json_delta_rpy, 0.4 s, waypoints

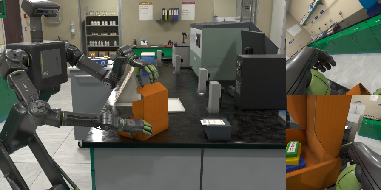R 612 13 42, 6 63 -78, 84 39 37, 73, tips 15 2 124, 21 91 125, 4 91 125, -13 91 121, -28 93 108. L 635 47 294, 39 -15 -91, -84 34 -42, 57, tips 15 -11 124, 21 -83 126, 4 -83 125, -12 -83 122, -28 -85 110. Base. Camera 1182 -1286 600, -38 89 -25, 92 39 -1

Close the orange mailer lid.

{"right": {"position": {"x": 0.0, "y": -0.2, "z": 0.0}, "thumb": {"thumb_x": 0.4, "thumb_y": 0.9, "thumb_z": -0.1}, "index": {"index_x": 0.0, "index_y": 0.2, "index_z": 0.0}, "middle": {"middle_x": 0.0, "middle_y": 0.2, "middle_z": 0.0}, "ring": {"ring_x": 0.0, "ring_y": 0.2, "ring_z": 0.0}, "little": {"little_x": 0.0, "little_y": 0.1, "little_z": 0.1}}, "left": {"position": {"x": -11.2, "y": 1.0, "z": -10.8}, "rotation": {"roll": 0.5, "pitch": 1.1, "yaw": 0.0}, "thumb": {"thumb_x": 0.1, "thumb_y": 0.2, "thumb_z": 0.0}, "index": {"index_x": 0.0, "index_y": -0.2, "index_z": 0.0}, "middle": {"middle_x": 0.0, "middle_y": -0.2, "middle_z": 0.0}, "ring": {"ring_x": 0.0, "ring_y": -0.2, "ring_z": 0.0}, "little": {"little_x": 0.2, "little_y": 0.7, "little_z": -0.1}}}
